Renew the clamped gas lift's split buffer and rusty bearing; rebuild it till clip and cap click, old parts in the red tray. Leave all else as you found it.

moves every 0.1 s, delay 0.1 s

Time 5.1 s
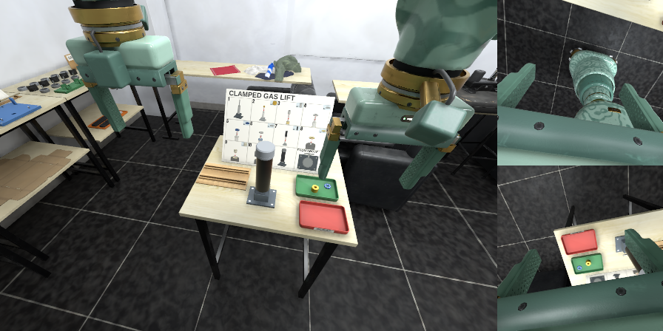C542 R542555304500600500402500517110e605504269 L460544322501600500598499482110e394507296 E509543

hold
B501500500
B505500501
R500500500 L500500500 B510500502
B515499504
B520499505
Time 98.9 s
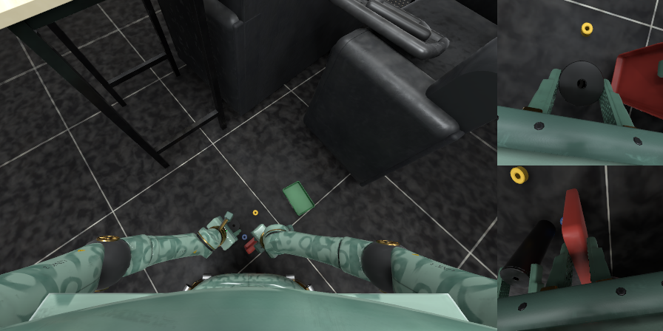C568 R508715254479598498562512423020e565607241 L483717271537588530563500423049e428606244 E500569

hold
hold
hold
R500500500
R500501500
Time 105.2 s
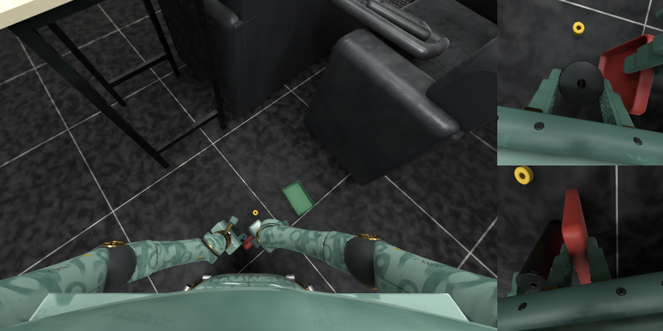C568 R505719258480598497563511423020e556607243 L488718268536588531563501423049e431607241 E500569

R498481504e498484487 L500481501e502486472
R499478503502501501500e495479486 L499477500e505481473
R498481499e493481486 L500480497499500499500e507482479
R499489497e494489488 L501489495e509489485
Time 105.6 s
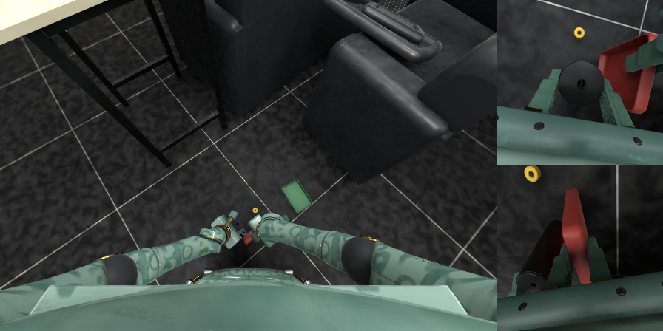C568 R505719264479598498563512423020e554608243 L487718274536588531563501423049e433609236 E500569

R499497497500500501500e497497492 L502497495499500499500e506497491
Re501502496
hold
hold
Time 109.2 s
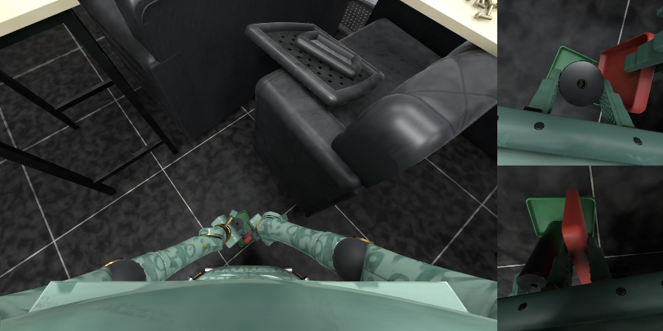C568 R505722264479598497563511423020e549607243 L487720274536588531563501423049e438609234 E500569

R501504500 L500504498
hold
hold
hold
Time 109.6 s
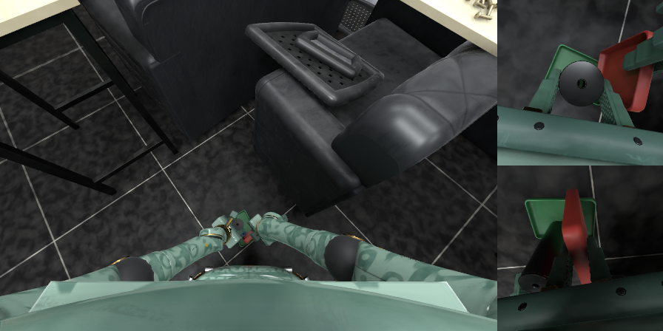C568 R505723264479598498563511423020e546607244 L487721273536588530563501423049e440609235 E500569

hold
hold
hold
R502499498 L498499502
R503499495 L496499505
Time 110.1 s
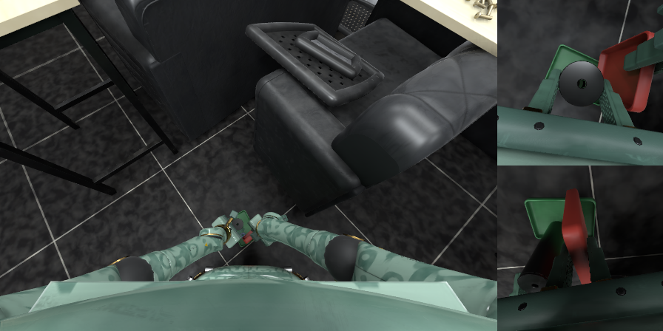C568 R505723264479598497563511423020e547607244 L487721273536588530563501423049e440609235 E500569

R504498494 L495497506
R504496494 L496495506
R505494495 L496493506
R506493494 L495492507
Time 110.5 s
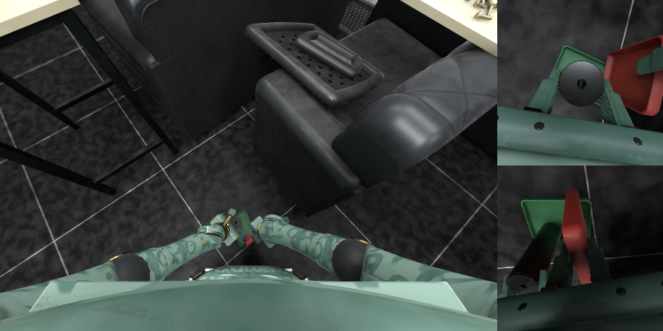C568 R507722261480598497563511423020e553608241 L486721276536588530563501423049e436609237 E500569

R505493494 L494492506
R504494495 L496493505
R502496497
L499498501
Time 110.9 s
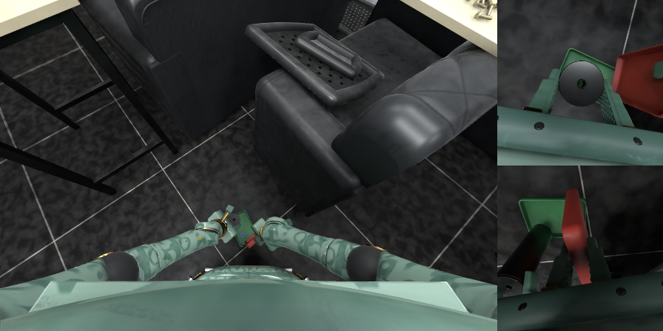C568 R509720259480598498563511423020e559609238 L484718278536588530563501423049e432609238 E500569

hold
hold
hold
B500502500
B498511500
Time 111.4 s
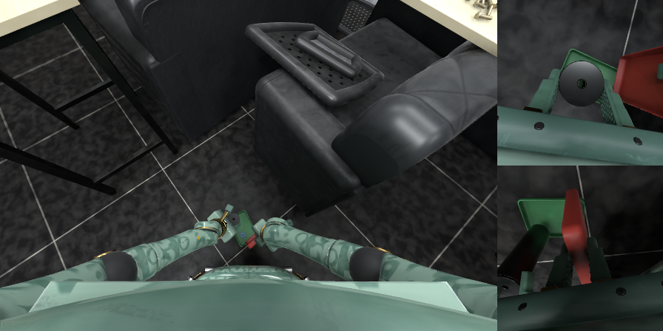C568 R509720259479598497563511423020e559609238 L484718278536588530563501423049e431609238 E500569

B495523500
B492534500
B490543500
B489551500
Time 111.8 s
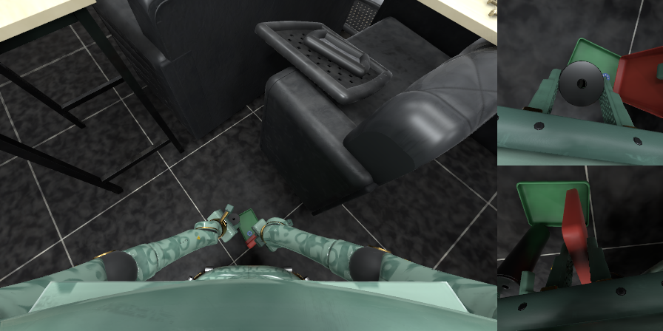C568 R508720259479598497563511423020e559609238 L483718278536588530563501423049e431609238 E500569

B488557500
B487559500
B487559500
B488555500
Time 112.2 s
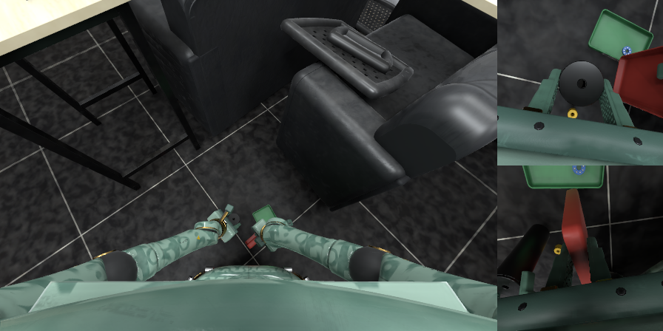C568 R509720259480598498563511423020e559609238 L484718278536588530563501423049e431609238 E500569

B489549500
B491541500
B493530500
B496518500
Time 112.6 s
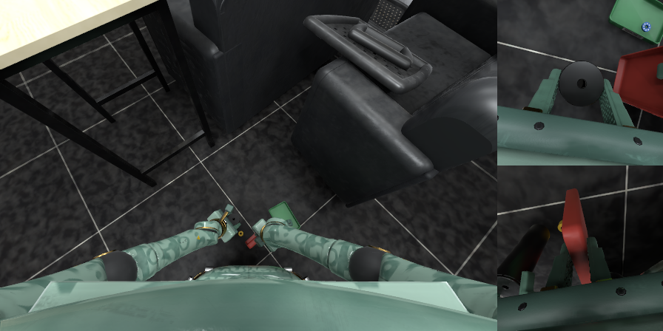C568 R509720259480598497563511423020e559609238 L484718278536588530563501423049e432609238 E500569

hold
hold
hold
hold
